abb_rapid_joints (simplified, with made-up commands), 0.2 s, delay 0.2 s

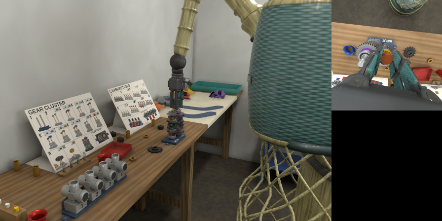R joints 146 27 -17 133 115 13 66, 479 -433 221, 1 0 -100, 52 85 0, 27. Torso joints 831. Base. Camera 421 992 601, 8 -96 -28, -100 -9 2
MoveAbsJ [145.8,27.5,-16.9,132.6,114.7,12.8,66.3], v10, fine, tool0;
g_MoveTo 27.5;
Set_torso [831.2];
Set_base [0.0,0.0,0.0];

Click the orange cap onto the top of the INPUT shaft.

MoveAbsJ [145.2,30.2,-15.2,129.8,115.8,16.4,64.3], v80, fine, tool0;
g_MoveTo 0.9;
